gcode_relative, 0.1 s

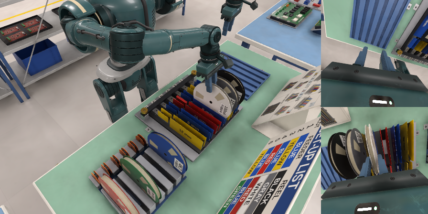R 466 37 172, 25 1 -97, 0 -100 -1, 20. L 321 363 218, 1 1 -100, 11 -99 -1, 40. Base. Camera 733 -545 757, -44 48 -76, 73 68 1

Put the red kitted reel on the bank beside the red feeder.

T1 G91 G1 X0.0 Y-1.4 Z12.0 A0.0 B0.0 C0.0 S30.9
